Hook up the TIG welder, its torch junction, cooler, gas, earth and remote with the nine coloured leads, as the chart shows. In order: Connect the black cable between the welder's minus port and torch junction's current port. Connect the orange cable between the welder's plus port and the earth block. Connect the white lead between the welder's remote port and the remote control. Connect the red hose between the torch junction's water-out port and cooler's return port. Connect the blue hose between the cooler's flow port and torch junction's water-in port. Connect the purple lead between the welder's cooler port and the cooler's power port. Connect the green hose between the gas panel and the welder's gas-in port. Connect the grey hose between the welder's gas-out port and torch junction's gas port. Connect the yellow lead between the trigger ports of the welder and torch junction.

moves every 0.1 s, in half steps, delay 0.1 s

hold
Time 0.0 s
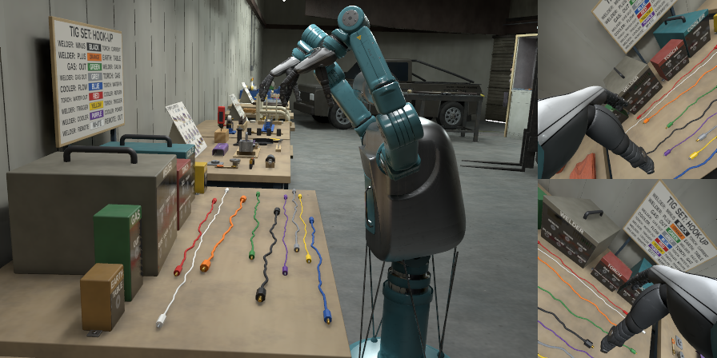C512 R509527682500600500400500506096t515488623i524605624m506606625e555508745 L524523587500600500600500495096t515512623i523394624m506394625e577535558

hold
Li501500500
Li502500500m501500500
Li502500500m502500500
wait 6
Ri501500500
Ri502500500m501500500
Rm502500500
Rm502500500
hold
Ri501500500
hold
hold
hold
R501502496494500498500
R503506488489502495500e499500504
R505510479481502492500e502500508
R509514470472504488500e502500511
R513514463464508482500e500502517
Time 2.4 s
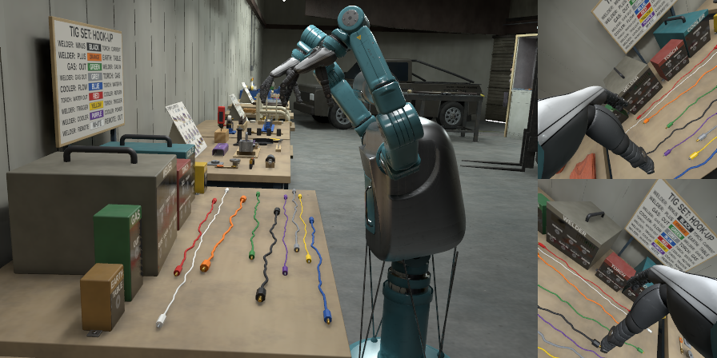C512 R510528680503600492400504506096t515488623i524605624m506606625e555508746 L524523587500600500600500495096t515512623i523394624m506394625e577534558

R518512456455510477500e501500520
R524510451447514471500e502502526
R526504448440520464500e501504527
R526492445434526455500e501504530
R525480447429534444500e502502533
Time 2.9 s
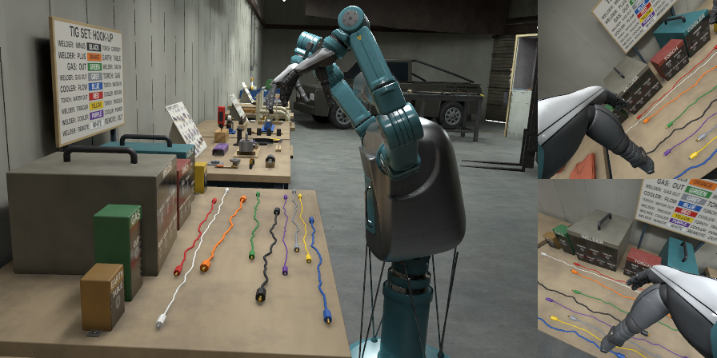C512 R516531666522584450405531511096t515488623i524605624m506606625e555508752 L524523587500600500600500495096t515512623i523394624m506394625e577535558

R520466453424540434500e502504536
R507454461422546422500e503506538
R489444473419552413500e504508539
R468436490419558403500e505510542
R446434511417562395500e505510542
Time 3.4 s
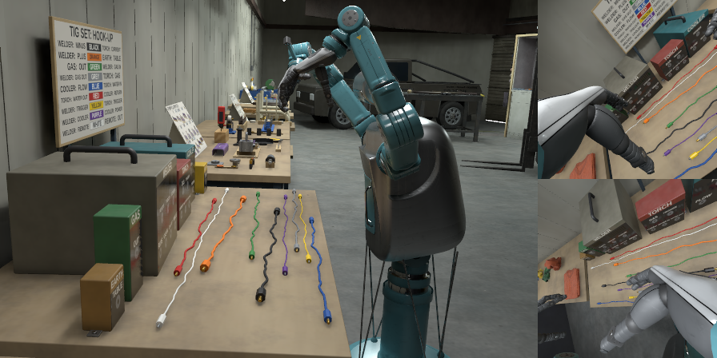C512 R519518652523513404448585499096t515488623i524605624m506606625e556509760 L524523587500600500600500495096t515512623i523394624m506394625e577535557

R423442534417566387500e507510543
R402460559416568382500e508512542
R386484582416568379500e508514542
R379512606414568378500e509514540
R383542624413570380500
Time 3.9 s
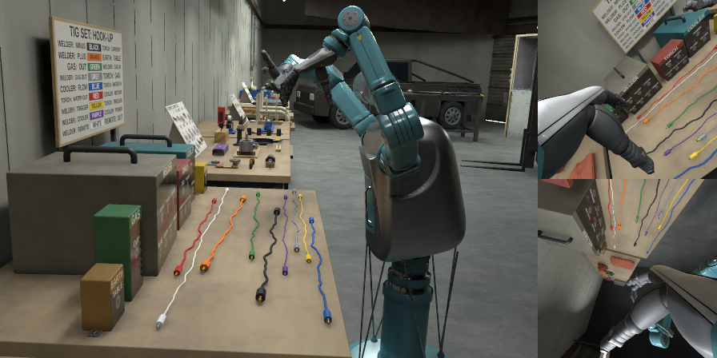C512 R494504664443458430524573437096t515488623i524605624m506606625e558512771 L524523587500600500600500495096t515512623i523394624m506394625e577535558

R396572635415574383500
R414598640417576387500e513510533
R439618642420576394500e517508531
R467630637425578405500e516510530
R492638628432578412500e512512528
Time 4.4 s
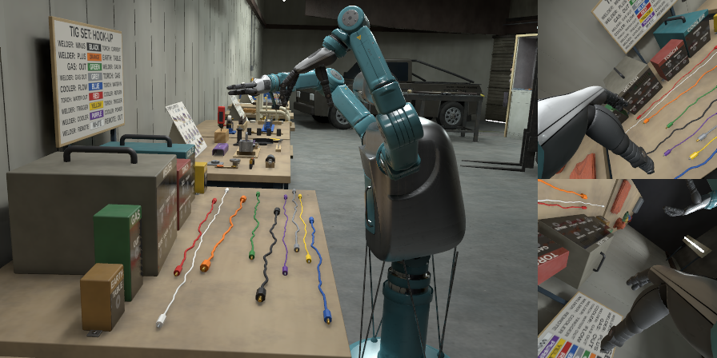C512 R467527703403523502494483402096t515488623i524605624m506606625e560516782 L524523587500600500600500495096t515512623i523394624m506394625e577535558

R516636615439576419500e512510525
R535626601448574428500e511510522
R548614586456570436500e511510520
R556600570465564442500e509510516
R558584557472556452500e507508515
